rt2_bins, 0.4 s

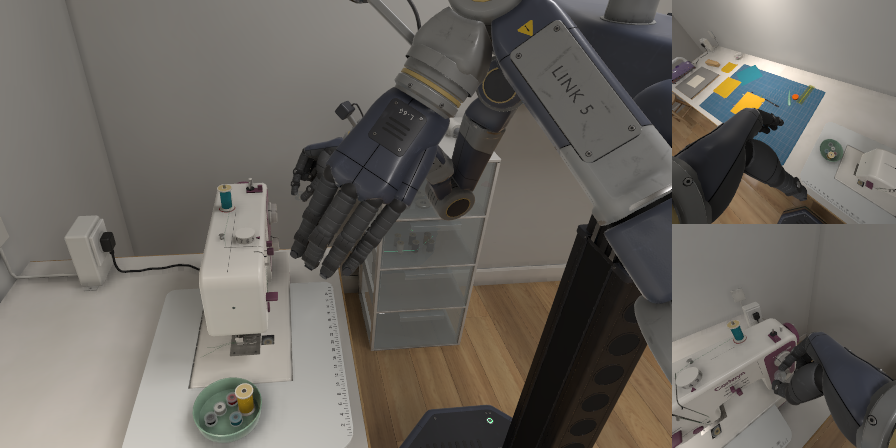R 484 -186 299, 51 36 -78, 58 -82 0, 7, tips 16 30 124, 15 61 126, 7 44 66, -10 42 59, -21 41 53. L 459 255 518, 21 -36 -91, -60 -78 17, 96, tips 15 12 123, 21 -106 124, 4 -106 125, -13 -107 122, -28 -104 102. Camera 505 656 770, -9 -83 -55, -99 10 1

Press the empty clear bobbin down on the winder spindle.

0 166 80 146 127 127 116 255 128 128 128 128 128 128 128 128 128 128 128 128 128 128 128 128 128 128 128 128 128 0 128 128 128 128 128 128 128 128 128 128 128 128 128 128 128
